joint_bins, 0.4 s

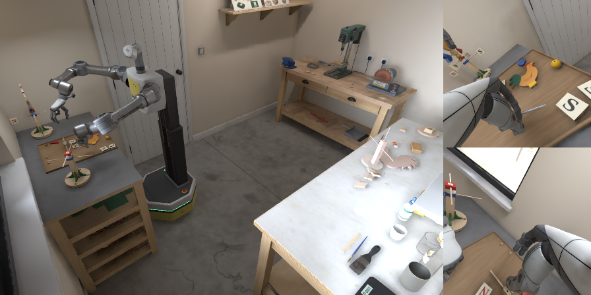R joints 71 70 -63 107 -110 58 -134, 627 -197 1121, 1 8 -100, 97 25 3, 53, tips 13 16 134, 26 86 135, 7 86 135, -11 44 71. L joints 79 37 -98 106 79 -27 -4, 554 -50 931, 2 -1 -100, 1 100 -1, 0, tips 18 -44 122, 21 -57 124, 7 -49 67, -11 -46 60. Torso joints 823. Base. Camera 750 1804 2081, -50 -63 -59, -78 62 0

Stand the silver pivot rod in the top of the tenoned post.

128 128 128 128 128 128 128 130 128 128 128 128 128 128 128 128 128 128 128 128 132 157 149 171 63 110 175 1 128 128 128 128 128 128 128 128 128 128 128 128 128 128 128 128
